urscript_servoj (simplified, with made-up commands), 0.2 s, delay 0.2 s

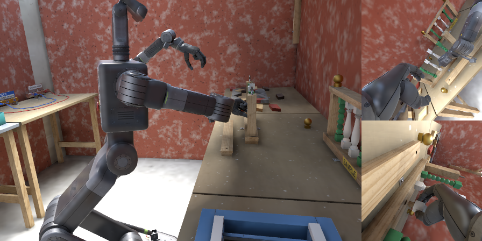R joints 75 -3 -90 69 3 -61 12, 645 105 884, 78 -43 -46, 49 87 0, 20, tips 15 29 124, 24 64 125, 6 64 126, -10 43 56, -22 42 51. L joints 88 78 -47 116 93 -73 -7, 448 326 1137, 34 7 -94, -72 66 -21, 50, tips 15 -14 124, 24 -79 125, 6 -79 126, -10 -40 66, -21 -39 60. Torso joints 253. Base. Camera -77 -1102 1267, 27 92 -27, 95 -29 -6
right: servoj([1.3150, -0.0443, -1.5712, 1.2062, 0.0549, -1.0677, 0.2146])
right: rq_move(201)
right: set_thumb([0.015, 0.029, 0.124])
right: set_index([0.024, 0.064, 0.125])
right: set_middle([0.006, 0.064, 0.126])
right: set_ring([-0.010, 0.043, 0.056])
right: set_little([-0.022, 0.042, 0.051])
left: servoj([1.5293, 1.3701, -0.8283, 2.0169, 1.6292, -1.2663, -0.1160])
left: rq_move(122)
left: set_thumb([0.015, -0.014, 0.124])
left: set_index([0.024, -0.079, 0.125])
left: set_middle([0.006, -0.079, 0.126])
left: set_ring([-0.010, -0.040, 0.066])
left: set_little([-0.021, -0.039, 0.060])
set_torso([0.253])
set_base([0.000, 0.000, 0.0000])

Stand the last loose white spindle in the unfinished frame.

right: servoj([1.3043, -0.0580, -1.5782, 1.1948, 0.0207, -1.0895, 0.2369])
right: rq_move(242)
right: set_thumb([0.018, 0.055, 0.114])
right: set_index([0.022, 0.050, 0.121])
right: set_middle([0.005, 0.050, 0.120])
left: rq_move(121)
left: set_ring([-0.010, -0.040, 0.065])
set_base([0.000, 0.000, 0.0002])
